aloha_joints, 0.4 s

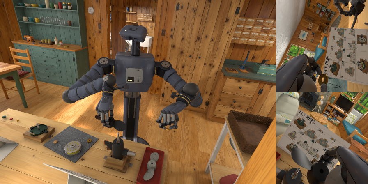R joints 59 36 -50 125 35 -107 76, 519 -135 291, 12 12 -99, 96 -25 8, 46, tips 15 13 124, 24 75 125, 7 74 125, -10 42 56, -22 42 51. L joints 61 35 -35 94 70 -67 -39, 657 140 362, 53 -8 -84, -29 92 -27, 13, tips 18 -27 107, 18 -66 108, 6 -44 67, -10 -42 59, -21 -41 53. Torso joints 749. Base. Camera 1160 -40 806, -89 6 -46, 4 100 7
[1.072, 0.603, -0.611, 1.632, 1.224, -1.168, -0.678, 0.14, 0.018, -0.027, 0.107, 0.018, -0.066, 0.108, 0.006, -0.044, 0.067, -0.010, -0.042, 0.059, -0.021, -0.041, 0.053, 1.035, 0.621, -0.868, 2.179, 0.614, -1.875, 1.322, 0.48, 0.015, 0.013, 0.124, 0.024, 0.075, 0.125, 0.007, 0.074, 0.125, -0.010, 0.042, 0.056, -0.022, 0.042, 0.051, 0.749, 0.000, 0.000, 0.000]

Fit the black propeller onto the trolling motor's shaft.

[1.072, 0.603, -0.611, 1.636, 1.223, -1.170, -0.674, 0.00, 0.018, -0.031, 0.106, 0.018, -0.062, 0.107, 0.006, -0.044, 0.067, -0.010, -0.042, 0.059, -0.021, -0.041, 0.053, 1.040, 0.510, -0.938, 2.071, 0.553, -1.799, 1.281, 0.33, 0.017, 0.035, 0.120, 0.023, 0.064, 0.123, 0.006, 0.063, 0.122, -0.010, 0.042, 0.056, -0.021, 0.041, 0.052, 0.749, 0.000, 0.000, -0.001]
